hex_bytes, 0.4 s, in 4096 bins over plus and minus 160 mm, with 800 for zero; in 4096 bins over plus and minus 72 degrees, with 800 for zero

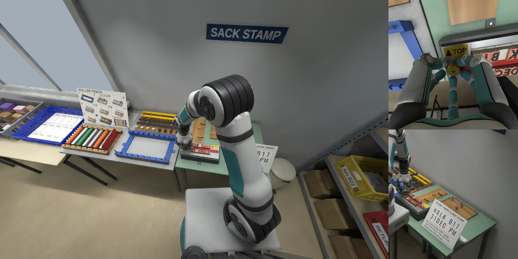R -61 756 464, 0 100 0, 30 0 -95, 34, tips 0 -25 146, 24 -8 147, 15 20 146, -15 21 147, -24 -8 146. Base. Camera 851, 0 78 62, 100 0 0

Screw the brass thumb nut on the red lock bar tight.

7FD8068017FE802819D618008348007BC81A7F97EA7D78018297C47F983481B800800800800
